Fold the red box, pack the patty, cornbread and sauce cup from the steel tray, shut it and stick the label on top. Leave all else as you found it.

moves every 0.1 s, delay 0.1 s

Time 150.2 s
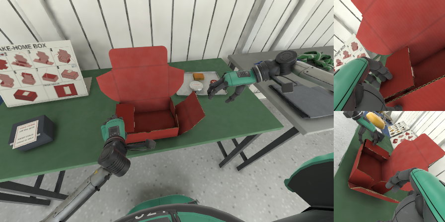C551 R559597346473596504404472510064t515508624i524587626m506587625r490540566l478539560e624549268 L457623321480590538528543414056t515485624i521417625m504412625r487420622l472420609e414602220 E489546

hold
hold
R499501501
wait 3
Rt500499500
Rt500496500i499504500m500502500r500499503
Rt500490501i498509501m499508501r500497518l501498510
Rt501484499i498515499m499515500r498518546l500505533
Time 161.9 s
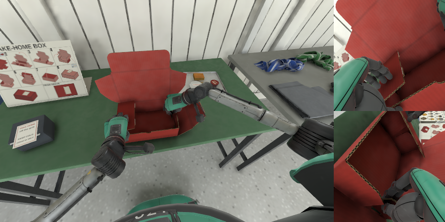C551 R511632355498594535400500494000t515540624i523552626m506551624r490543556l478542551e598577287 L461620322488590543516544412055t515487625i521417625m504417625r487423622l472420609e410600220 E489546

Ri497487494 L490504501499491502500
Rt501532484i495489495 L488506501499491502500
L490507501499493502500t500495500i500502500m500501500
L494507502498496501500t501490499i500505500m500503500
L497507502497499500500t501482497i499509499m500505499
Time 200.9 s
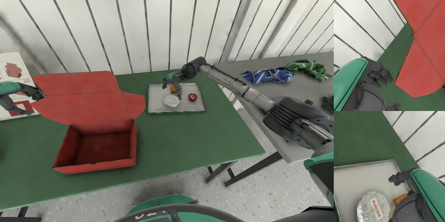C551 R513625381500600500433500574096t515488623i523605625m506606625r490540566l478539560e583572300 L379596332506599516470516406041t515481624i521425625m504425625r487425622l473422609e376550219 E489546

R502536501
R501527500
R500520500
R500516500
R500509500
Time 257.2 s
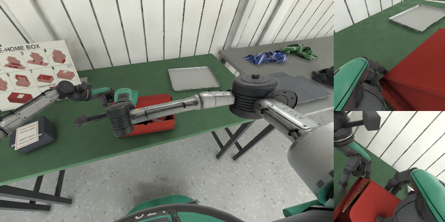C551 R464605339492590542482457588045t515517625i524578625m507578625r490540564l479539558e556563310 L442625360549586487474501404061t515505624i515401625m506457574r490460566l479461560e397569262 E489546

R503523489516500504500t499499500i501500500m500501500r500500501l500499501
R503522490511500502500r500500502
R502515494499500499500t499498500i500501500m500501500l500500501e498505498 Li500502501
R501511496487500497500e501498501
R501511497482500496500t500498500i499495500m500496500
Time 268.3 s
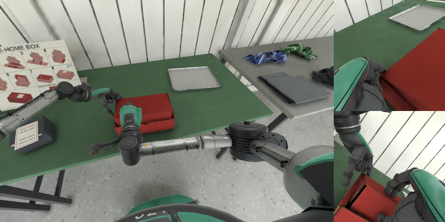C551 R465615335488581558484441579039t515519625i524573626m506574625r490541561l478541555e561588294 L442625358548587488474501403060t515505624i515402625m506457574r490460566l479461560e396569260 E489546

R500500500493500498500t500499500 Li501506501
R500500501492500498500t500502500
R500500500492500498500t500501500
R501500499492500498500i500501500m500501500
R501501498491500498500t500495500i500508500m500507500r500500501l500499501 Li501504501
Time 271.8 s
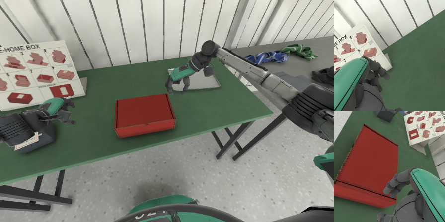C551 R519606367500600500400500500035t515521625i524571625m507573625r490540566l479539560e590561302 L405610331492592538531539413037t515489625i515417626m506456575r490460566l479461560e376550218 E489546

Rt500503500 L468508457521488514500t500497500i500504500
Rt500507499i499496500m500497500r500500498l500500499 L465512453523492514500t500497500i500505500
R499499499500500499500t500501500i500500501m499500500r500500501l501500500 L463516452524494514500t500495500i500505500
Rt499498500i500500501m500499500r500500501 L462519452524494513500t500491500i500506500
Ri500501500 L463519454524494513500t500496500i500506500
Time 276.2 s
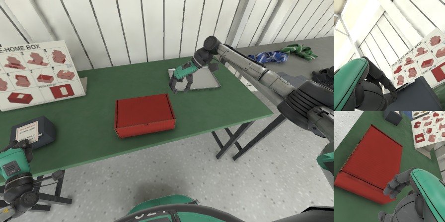C551 R521606368501600500400501496031t515524624i523570625m507570625r490540566l479539560e589561303 L367625308450541577522591466000t515458623i516446625m506456571r490460563l479460556e379561215 E489546

L502496497t501490496m500500497r500500497l500500498
L504491494m500500497r500500497l500500498
L506485492
L507481490t501490496m500500497r500499497l500499498
L506475491
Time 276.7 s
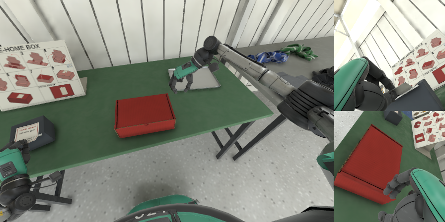C551 R521606368501600500400501496031t515524624i523570625m507570625r490540566l479539560e589561303 L368619305451541577523591466000t515458623i518448625m506456567r490460559l479460554e378556213 E489546

L507472491m500500497l500499498
L514471494m500499498r499499498l500499498
L523473499
L533481506500502500500
L541488513500505500500m500499499r500498499
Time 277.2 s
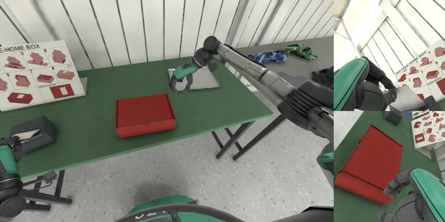C551 R521606368501600500400501496031t515524624i523570625m507570625r490540566l479539560e589561303 L376607303451541577523591466000t515458623i518448625m506455564r490459556l478458551e376547210 E489546

L546494518501506500500
L547495520501505500500
L548496520500505500500
L548495520500505500500
L548496519500505500500e508527517
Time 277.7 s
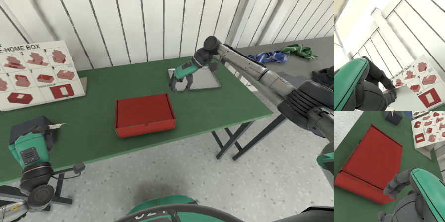C551 R521606368501600500400501496031t515524624i523570625m507570625r490540566l479539560e589561303 L400604312457541581520591464000t515458623i518448625m506455563r490457556l478458551e378556214 E489546

L548496520500505500500t503490497
L548496520500505500500
L548496519500505500500
L548495519500506500500
L548495520500506500500e518526524
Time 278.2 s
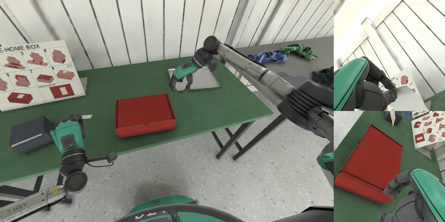C551 R521606368501600500400501496031t515524624i523570625m507570625r490540566l479539560e589561303 L428602324465541584516591462000t516458624i518448625m506455563r490457556l478458551e385574225 E489546

L548496520500505500500e521525526
L548496520500505500500e523524526
L548495519501505500500e525522525
L548496519500505500500
L548496519500505500500
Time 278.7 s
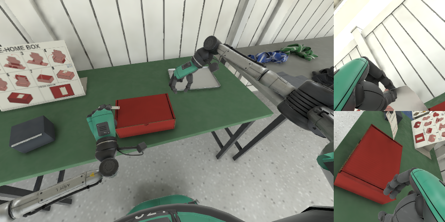C551 R521606368501600500400501496031t515524624i523570625m507570625r490540566l479539560e589561303 L453600334472541587513591461000t516458624i518448625m506455563r490457556l478458551e398587239 E489546

L547496519500505500500t504489496
L547496519500505500500e530513526
L546495519500505500500e530509526
L539496516500505500500
L530497512500504499500
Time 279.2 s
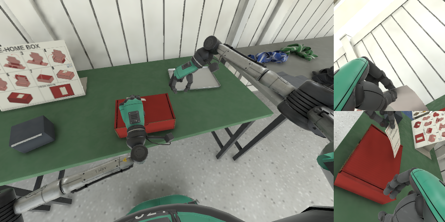C551 R521606368501600500400501496031t515524624i523570625m507570625r490540566l479539560e589561302 L477597344479541589509591461000t516458624i518448625m506455563r490457556l478458551e414594251 E489546

L520499508
L513498505500501500500
L506499502500501500500
hold
L500500500
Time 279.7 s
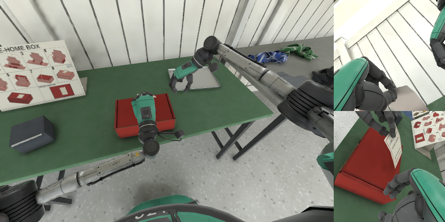C551 R521606368501600500400501496031t515524624i523570625m507570625r490540566l479539560e589561302 L483597347481541589509591460000t516458624i518448625m506455563r490457556l478458551e419595254 E489546

hold
L500501500
L499507500
R498500500 L499515500
R486502499500498500500 L500519500499500500500
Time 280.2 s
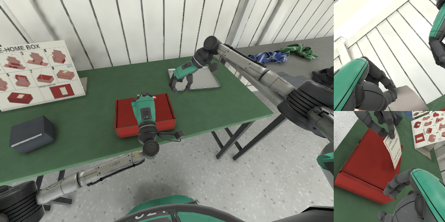C551 R521606368501600500400501496031t515524624i523570625m507570625r490540566l479539560e589561303 L483600347481541589509591460000t516458624i518448625m506455563r490457556l478458551e419595253 E489546

R472504497500496500500 L501520498498500500500
R455507495500494500500 L501519495496500499500e501502498
R443509493500492500500 L501517492494500498500
R436510493500491500500e453500514 L501515492492500498500
R438511493500491500500e450499510 L501516492491500498500
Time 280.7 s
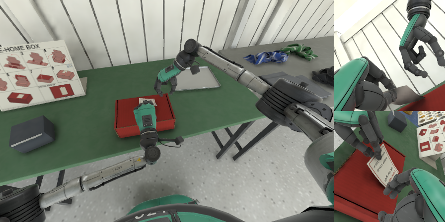C551 R498610366501600499401501484031t515524624i523570625m507570625r490540566l479539560e572562308 L484610344482548586511587453000t516458624i518448625m506455563r490457556l478458551e420597251 E489546

R448516493e457502505 L501516492490500498500
R460521492501498500500 L502515493491500499500t505489496
R477520495 L502509495494500499500
R490515498
R499512500
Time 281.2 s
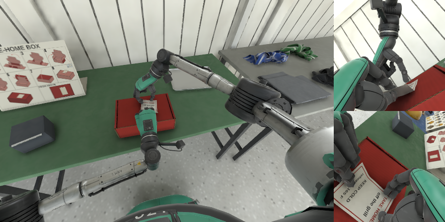C551 R480619363502600500402501479031t515524624i523570625m507570625r490540566l479539560e556564309 L485616341483559579513581443000t516458624i518448625m506455563r490457556l478458551e420598249 E489546

R500511500 L500500500
R501509500
Rt500503500i500499500
R502509501t501508499i500497500m500498500r500500498l500501498
Rt501512498i500495499m500496499r500500497l500500497
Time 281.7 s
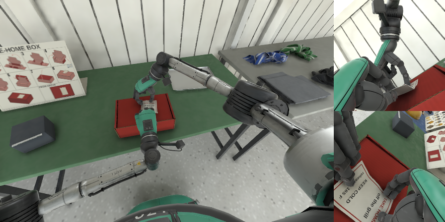C551 R479620364501600500402501479031t515523624i523569625m507569624r490540566l479539560e555565310 L484616342483559579513581443000t517458624i518448625m506455563r490457556l478458551e420598250 E489546

Rt501513498l501500497
Rt501511498r500500497l501500497
Rt500509498i499496499r500500497 L500501502
Rt500506499i500498500m500501501l500500498
Rt500504499i500499500m500502501r500500497l500500498
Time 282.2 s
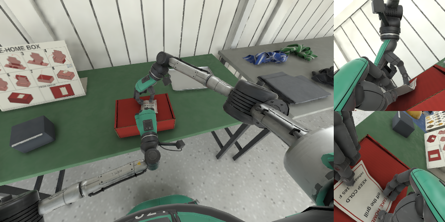C551 R479620364501600500402501479026t515525624i524568625m507565624r490540561l479539555e556565310 L484616342483559579513581443000t517458624i518448625m506455563r490457556l478458551e420598250 E489546

Rt500503500r500501499l500501499 L500500502
Rt500502500m500503501l500501500
Rt500501500i500500501r499501502l500500502
Lt502494498i500506498
Ri500501500r500500503l500499502 Lt500501500i500501500
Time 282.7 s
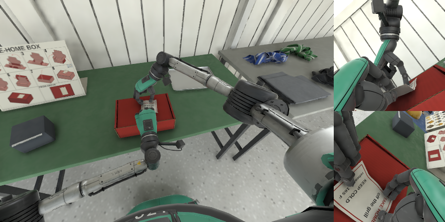C551 R479620364501600500402501479028t515525624i524567625m507567624r490541561l479540555e556565310 L484616342483559579513581443000t516458624i518448625m506455563r490457556l478458551e420598250 E489546

Rt500501500l500500502 Li500499500
Rr500500502 Lt500502500i500499500
Lt501502500i500498500
Rt500504499i500499500m500499500 Lt501503500i500497500
Rt500506499r500500498l501500498 Lt501510500i499491500m500501504r500502504l500501503
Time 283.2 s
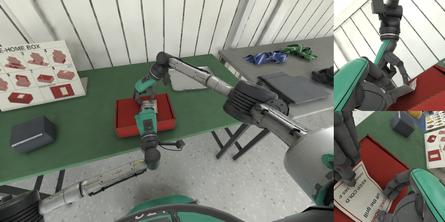C551 R479620364501600501402501479028t515525624i524568625m507568624r490541564l478540557e556565310 L484616342483559579513581443000t515461624i518445625m506455563r490457556l478458551e420598250 E489546

Rr500500497 Lt500511500i498492500m500502507
Ri499498500 Lt501511500i498493500m500502507r500502507l501502506
Rr500500497l500501498 Lt501508501m500502504l500501504
Rr500501498 L500500499i499499500m500501503l500500503
L501498495m500500502r500500502l500500502
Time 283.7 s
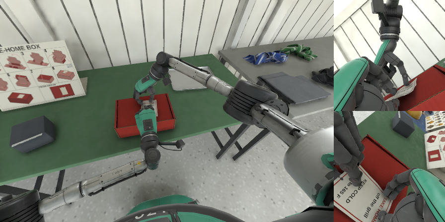C551 R479620364501600500402501479028t515525624i524568625m507567624r490541560l479541554e556565310 L484616342483559579513581443012t515474624i516437625m506458571r490459563l478460557e420598250 E489546

L503497488m500500502r500500502
Rt500505499i500499500 L505496481t500501500m500499502r500500502
Rt499502500 L506495476t501500500r500500502l501500501
Rt499500501i500501501m500501501 L504494478t500497500m500499502
Rt499499501i500502501r500500501l500499501 L503496483t500496500
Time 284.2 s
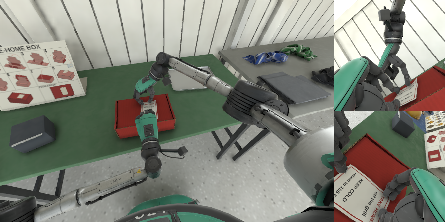C550 R479620364501600500402501479023t517528623i523566625m507567624r490541559l478541554e555565310 L486614333483559579513581443012t516474625i516437625m507457573r490459566l479460559e419599246 E489546

Rm500502501r500500502l500499502 Ll500501501
Rt499498500r500499503 L500500499t499498500
Rl501500502
Rt499497501r500500502l501500502
R502503500i501503501r500500502 L501500499t500502500i499497500
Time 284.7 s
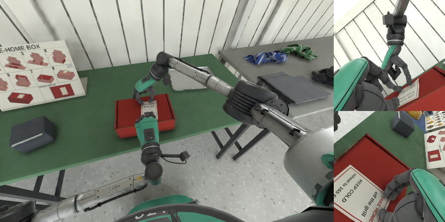C551 R479620364501600500402501479023t516528623i523566625m506567624r490541563l479540557e556565310 L487613330483559579513581443009t515470625i516437625m507456574r490459566l479461560e419600245 E489546

R502494500 L502499494499500500500e498499500
R504489492l500500501 L502498489t500504500i499495500
R506488475t499498500m500501500r500500502l500500502 L501496487499500500500i500497500
R508496467500499500500m500501500 L501496486t500504500i500496500
R506503477 L500497488499500500500t500504500i500497500
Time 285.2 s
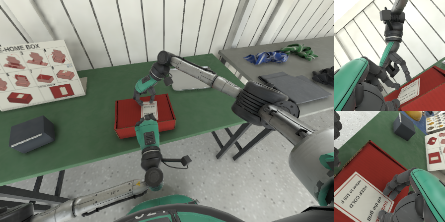C551 R481617355501600501402501479029t515525624i524569626m507569625r490541565l479540559e565566308 L488612325483560578513580441015t515475625i515432625m507456575r490459566l479461560e418600243 E489546

Rl500499501 Lt500503500
hold
hold
hold
hold
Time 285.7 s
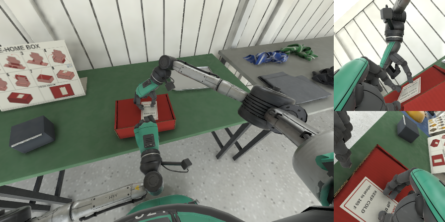C551 R482618353501600500402501478029t515525624i524569626m507569625r490541566l478539560e567567307 L487612323483561578513580441019t515477625i515430625m507456575r490459566l479461560e418600242 E489546

R501507497500500501500 L497497490t500502500i500497500
R501513496 L494494482i500498500
R502504496500500501500 L491494481t500505500i500495500
R502491495 L490495484t500502500i500498500
R504488484 L490496486499500500500t500505500i500495500
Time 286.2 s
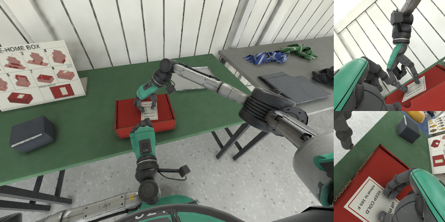C551 R483619352500600500402500478030t515524624i524569626m507569625r490541566l478539560e569569306 L484610316484561578513580441025t514481625i515425625m507456575r490459566l479461560e414599238 E489546

R506492473 L491496486t501502500i500499500
R507502474 L491496486t501505500i500495500
R504509484 L492497487
R501513493 L494499492
R500512498 Lt500502500
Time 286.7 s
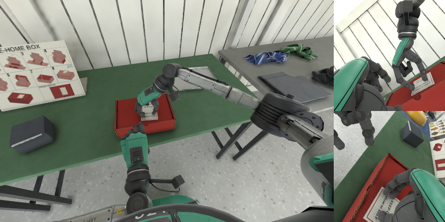C551 R484620342500600500402500478030t515524624i524569626m507569625r490541566l478539560e576571304 L480608310484561577513579440032t515486625i515420625m507456575r490459566l479461560e408597234 E489546

R500508500
R501503500
R501489500
R503474501500501500500t500498500i500503499m500502500
R511468505500504501500e514486502 L500499500
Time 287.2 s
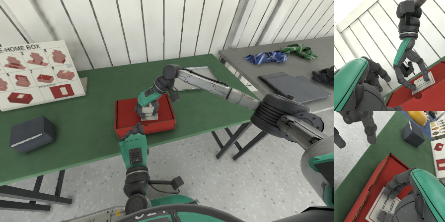C551 R485618342500600500402500478030t515524624i524569626m507569625r490541566l478539560e576571303 L480608310484561577513579440033t515487625i515420625m507456575r490459566l479461560e409597233 E489546

R521474508500508501500t500497500i500503500m500502500e522487498
R530483511500511502500t500497500i500503500m500503500e527491493
R534489513500513502500t500497500m500503500e529494490
R536491515500513502500t500496500i500504500m500505500
R536492515499513502500i500502500m500503500
